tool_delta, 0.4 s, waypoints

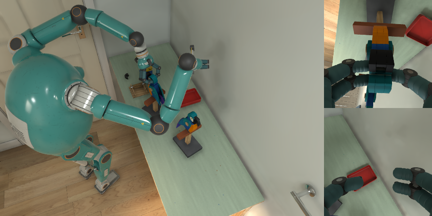R 161 880 914, 27 72 64, 96 -23 -15, 41, tips 0 -29 129, 12 29 130, -12 29 131. L -53 971 897, 31 90 -31, 72 -1 70, 20, tips 0 21 129, 12 -16 130, -12 -16 130. Base. Camera 1249, -1 80 60, 100 1 0

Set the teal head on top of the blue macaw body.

R500500500500500500501t500500500i500499500m500500500 L503500508500500500485t500486493i500512493m500512495
